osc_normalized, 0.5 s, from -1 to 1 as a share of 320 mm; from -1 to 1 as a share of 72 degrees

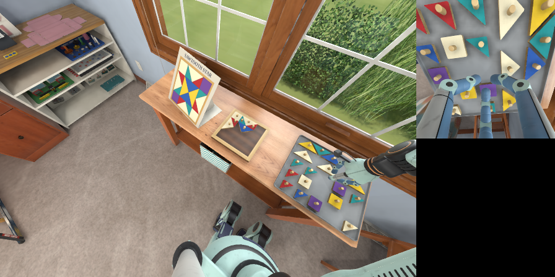R 457 -121 81, -1 0 -100, 79 -61 -1, 22, tips 0 -19 147, 16 9 146, -16 10 147. Base. Camera 32 248 689, 35 27 -90, 60 -80 0

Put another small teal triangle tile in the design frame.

[-0.005, -0.361, -0.031, 0.001, -0.004, -0.007, 0.69, 0.000, 0.000, 0.000, 0.000, 0.000, 0.000, 0.000, 0.000, 0.000, 0.000, 0.000, 0.000]
